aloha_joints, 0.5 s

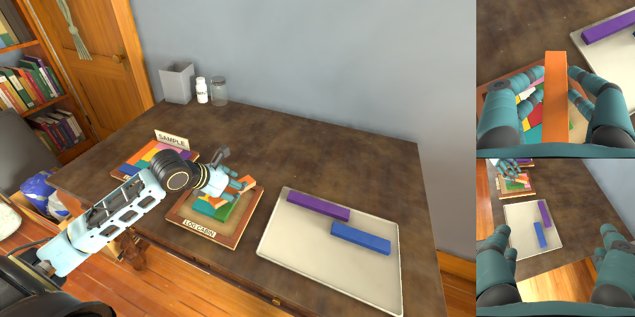R joints 59 60 -24 87 -70 89 -142, 535 -284 344, 32 73 -60, 94 -30 14, 112, tips 19 -66 131, 19 66 131, -19 66 131, -19 -66 131. L joints -1 44 -5 126 45 -65 93, 503 230 101, 64 -32 -69, -44 -90 1, 28, tips 19 22 131, 19 -22 131, -19 -24 131, -19 24 131. Torso joints 655. Base. Camera 128 36 582, 66 32 -67, 44 -90 0
[-0.019, 0.768, -0.088, 2.195, 0.790, -1.129, 1.631, 0.25, 0.019, 0.022, 0.131, 0.019, -0.022, 0.131, -0.019, -0.024, 0.131, -0.019, 0.024, 0.131, 1.026, 1.054, -0.426, 1.522, -1.219, 1.546, -2.477, 1.00, 0.019, -0.066, 0.131, 0.019, 0.066, 0.131, -0.019, 0.066, 0.131, -0.019, -0.066, 0.131, 0.655, 0.000, 0.000, 0.000]

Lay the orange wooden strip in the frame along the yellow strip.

[-0.177, 0.720, 0.130, 2.171, 0.558, -1.148, 1.873, 0.26, 0.019, 0.022, 0.131, 0.019, -0.022, 0.131, -0.019, -0.016, 0.129, -0.019, 0.015, 0.129, 1.027, 1.053, -0.426, 1.522, -1.220, 1.546, -2.477, 1.00, 0.019, -0.066, 0.131, 0.019, 0.066, 0.131, -0.019, 0.066, 0.131, -0.019, -0.066, 0.131, 0.655, 0.000, 0.000, 0.000]
